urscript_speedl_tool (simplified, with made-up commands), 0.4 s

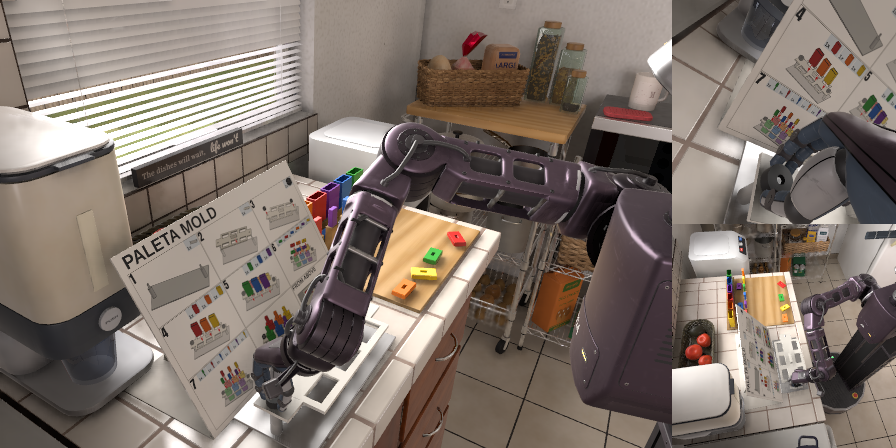R -67 565 518, 0 100 0, -66 0 75, 20, tips 13 22 104, 20 54 105, 5 55 105, -9 36 47, -18 35 43. Base. Camera 643, 2 48 88, 100 -3 0

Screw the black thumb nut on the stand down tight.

speedl(in_tool([0.001, -0.001, 0.002, 0.00, 0.01, 0.18]), a=5)
rq_move(240)
set_thumb([0.000, 0.000, 0.000])
set_index([0.000, 0.000, 0.000])
set_middle([0.000, 0.000, 0.000])
set_ring([0.000, 0.000, 0.000])
set_little([0.000, 0.000, 0.000])
set_base([0.000, 0.000, 0.000])
